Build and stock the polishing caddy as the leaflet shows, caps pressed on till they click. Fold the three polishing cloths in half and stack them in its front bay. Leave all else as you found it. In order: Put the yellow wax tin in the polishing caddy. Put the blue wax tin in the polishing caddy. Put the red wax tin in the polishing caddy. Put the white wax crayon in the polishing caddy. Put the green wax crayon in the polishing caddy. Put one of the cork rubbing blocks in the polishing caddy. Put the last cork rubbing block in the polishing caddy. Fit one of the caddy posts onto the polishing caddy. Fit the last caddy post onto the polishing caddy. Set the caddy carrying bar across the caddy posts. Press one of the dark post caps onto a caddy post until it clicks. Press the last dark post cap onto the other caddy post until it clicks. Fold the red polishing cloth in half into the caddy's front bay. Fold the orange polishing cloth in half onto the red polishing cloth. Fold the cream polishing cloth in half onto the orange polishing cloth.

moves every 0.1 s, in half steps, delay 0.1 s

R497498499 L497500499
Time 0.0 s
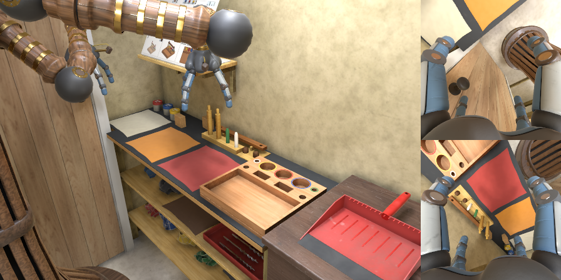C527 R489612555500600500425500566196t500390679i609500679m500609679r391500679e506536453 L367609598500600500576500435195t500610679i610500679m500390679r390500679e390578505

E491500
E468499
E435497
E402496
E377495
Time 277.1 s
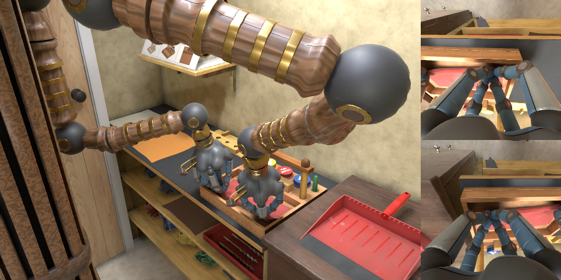C527 R530670461513597523507476597001t500492679i510501679m500513680r489504678e549540366 L500670497526596509404525512009t500523674i510508678m506495680r497504681e379621501

R496500499496500504500 L494500500499500504500
R497500497495500506500e506494511 L494500500495500506500
R496500496493500507500e502500507 L493500499493500507500
R494500495492500509500e505496510 L491500497493500510500
R494500495490500510500e506496514 L491500497492500512500
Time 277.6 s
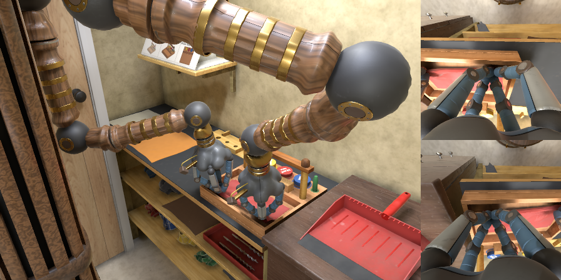C527 R529671460508598518508481598001t500492679i510501679m500513680r489504678e550540368 L499671497521598505403520511009t500523674i510508678m506495680r497504681e381621502

R496500496492500509500e505498513 L491500497492500512500
R494500497492500509500e503502508 L493500499492500509500
R494498497493500507500e500506503 L494500500493500507500
R494498497495500506500e497508500 L494500500496500507500m494530481
L494500500
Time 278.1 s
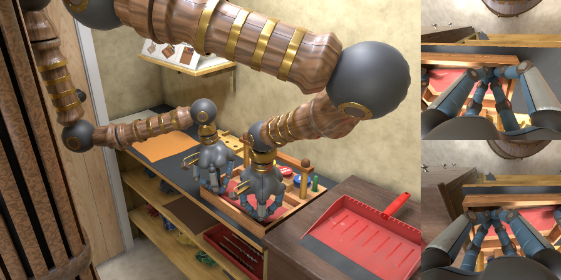C527 R528671459500599512509488599001t500492679i510501679m500513680r489504678e550540369 L498671495512599499401513510009t500524674i510508678m506495680r497504681e386620503

L494500500497500503500
R497500500499500501500
hold
hold
hold
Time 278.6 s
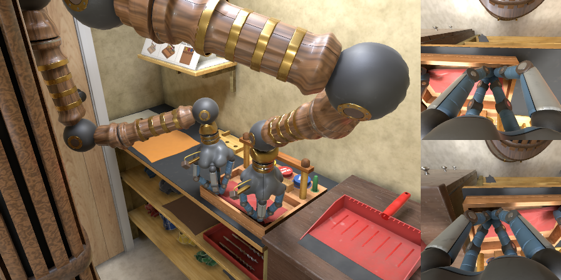C527 R527671458498599511509490599001t500492679i510501679m500513680r489504678e550540370 L497671495511599497401511510009t500523674i510508678m507495681r497504681e387620504

hold
R499492501t500515490i477499484m500473482r522496485 L497496503t500495498i476495484m495526482r528496482
R499488501t500503495i491499492m500488490r509496492 L497492503t500497501i491496492m496509491r509496493
R500488500t500489500i508498499m500505497r493496499 L497490503t500500504i508496498m496486499r488496498
R500490500t500486502i514499501m500511499r488496501 L497490503t500501505i514496501m496480501r482496500
R499492501t500485501i516500502m500514501r487496502 L499492501i517495503m496482501r475496500
R497494503t500491501i510500502m500509502r491499502 L499494501i511494503m496490500r485499500
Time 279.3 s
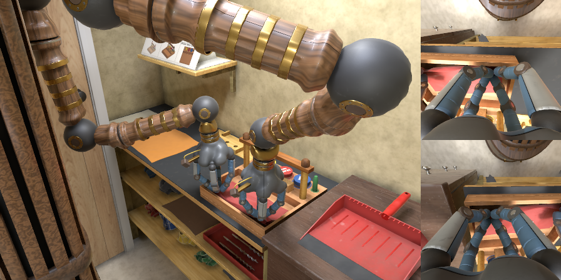C527 R528669458498599510509490599012t500484678i515500677m500515677r484501677e551539369 L497670495510599497401511510018t500523677i514505676m504486679r490501679e387620504

Rt500497500i503500501r497500501 L499494501i504495501
R497496500 Lm498500499r500500499
hold
hold
L499498499
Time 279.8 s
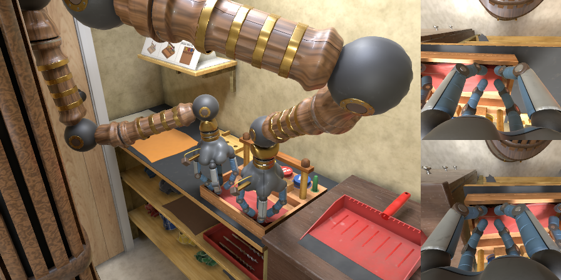C527 R528669459498599510509490599029t500476679i524500679m500524679r476500679e551538369 L498669496510599497401511510029t500524679i524500679m500476679r476500679e388620504

R497496500 L497496500
R497492500 L497492500
R497488500 L497490500
R497484500 L497484500
R497478500 L497478500
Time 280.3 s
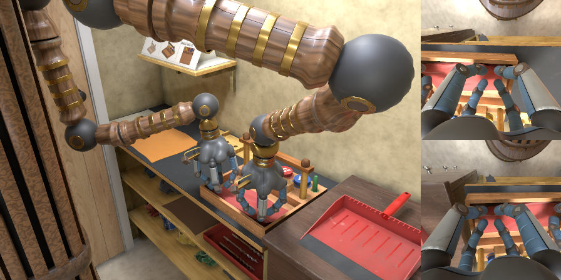C527 R528667459498599510509490599029t500476679i524500679m500524679r476500679e551537369 L498667496510599497401511510029t500524679i524500679m500476679r476500679e388620504

R496470502 L497470500
R497468500 L497468500
R497478500 L497478500
hold
hold
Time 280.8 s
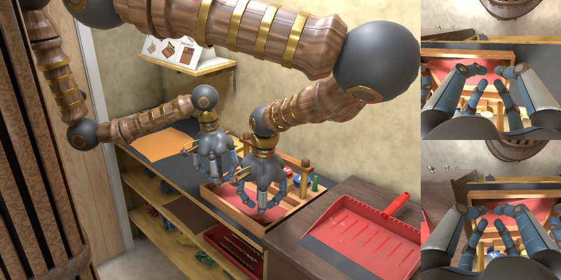C527 R528661459498599510509490599029t500476679i524500679m500524679r476500679e552533368 L497661496511599497401511510029t500524679i524500679m500476679r476500679e390619504

hold
hold
hold
R496498502 L496500502
L494500503
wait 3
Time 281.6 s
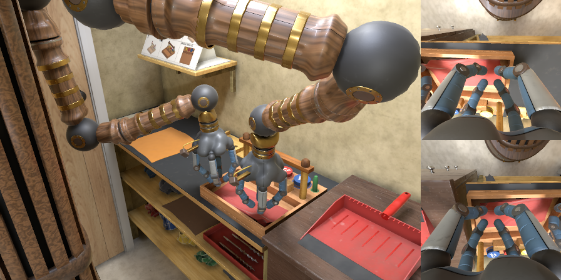C527 R528661459498599510509490599029t500476679i524500679m500524679r476500679e552533368 L497661496510599497401511510029t500524679i524500679m500476679r476500679e389620504

R492494512t500495500i505500500m500505500r495500500 L492494512t500505500i505500500m500494500r494500501
R485490527t500490500i511500500m500510500r489500500 L485490525t500511500i511500500m500489500r489500501
R476488543t500488500i513500500m500513500r487500500 L480486539t500512500i513500500m500487500r487500500
R471484555497502500500r490500500e516514553 L473484549
R464480568e518516569 L466482564499500501500
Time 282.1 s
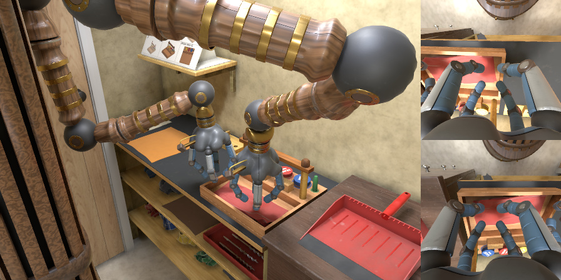C527 R524659466498599510509490599049t500465679i534500679m500534679r466500679e553535372 L494659502511599497401511510050t500535679i535500679m500466679r466500679e387620504

R459480577e515522574 L460480572
R455482581e511528579 L459482576
R453486582500500500500e507530583 L456486577
R452492581e502532586 L456492577500500503500
R451498580499502501500e498534588 L455496575
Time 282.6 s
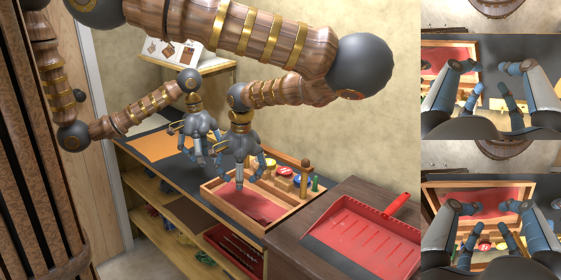C527 R513655487498600509510491599055t500463679i537500679m500538679r463500679e556542393 L484655522510599496401510510055t500537679i538500679m500463679r463500679e381621504

R448500580e493534587 L455498575500502503500
R449500581e490532587 L452500575
R448500580e485532587 L452502575
R446502578500500500500e482528587 L450502574499500501500
R448502577e478524586 L453502574
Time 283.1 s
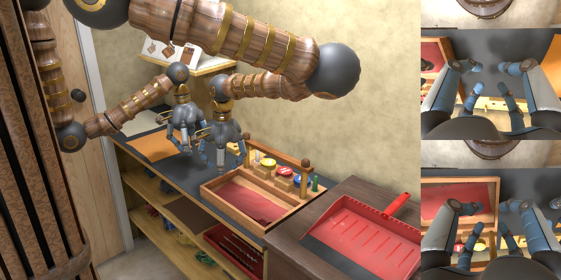C527 R500655509497600508511493599055t500463679i537500679m500538679r463500679e554551418 L471655543509600495401509511055t500537679i538500679m500463679r463500679e377621504

R450504571501502501500e476522579 L456504568
R468502544e485514546 L472502542501500501500
Re495506514
L500498497
hold
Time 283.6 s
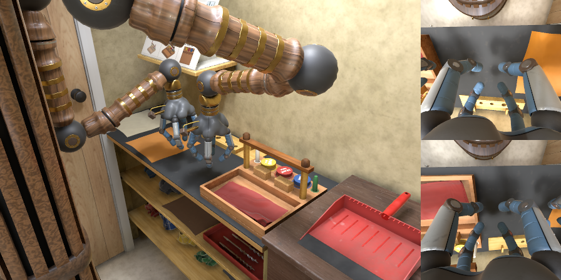C527 R491656522497600508512493599055t500463679i537500679m500538679r463500679e550555434 L464656555508600494401508511055t500537679i538500679m500463679r463500679e376621505

hold
hold
hold
R500500500
hold
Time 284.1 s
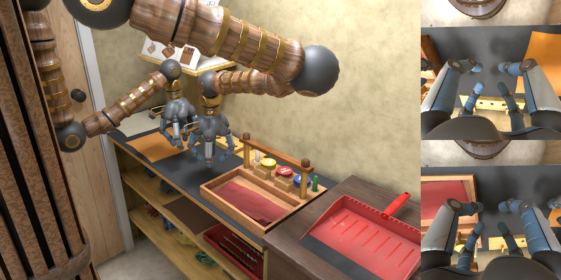C527 R492656521496600508512492599055t500463679i537500679m500538679r463500679e550555433 L464656555508600495401508511055t500537679i538500679m500463679r463500679e376621505

hold
hold
R476500532 L480502530
R453504565499500501500 L458504562499500501500
R443506578e461518589 L449506575
R445506580e458512586 L449508575
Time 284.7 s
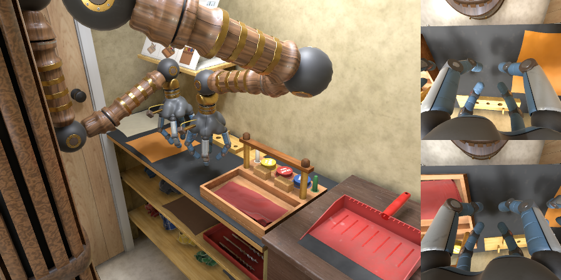C527 R487657528496600508512493599055t500463679i537500679m500538679r463500679e547557441 L460656561507600495401508511055t500537679i538500679m500463679r463500679e376621506

R446506578500500500500e453514582 L450508574
R446508573e452514578 L450508571500502503500
R446510573e449512575 L452508570
R449508575e446510573 L453508571
R449510575501502501500e442510571 L453510571
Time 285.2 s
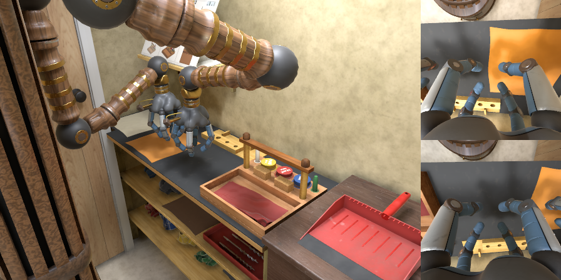C527 R473659550495600506512495599055t500463679i537500679m500538679r463500679e534561464 L447659582506600493401507512055t500537679i538500679m500463679r463500679e379620510

R448512574e440508567 L453512571
R449512575e435506568 L454512570
R450514574e430502566 L454514570
R453524571e426506562 L457524567
R459534568e421510555 L460534561
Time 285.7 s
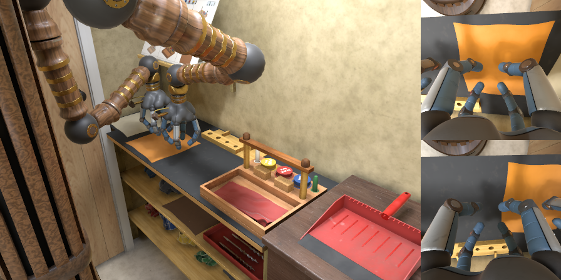C527 R459663571495600505513495599055t500463679i537500679m500538679r463500679e516562484 L434663602506600493401507512055t500537679i538500679m500463679r463500679e384619517

R465540558e424512547 L466540551
R472540548 L473538543
R479536535 L479532532501500501500
R484528523 L484524523
R489518517 L489516515
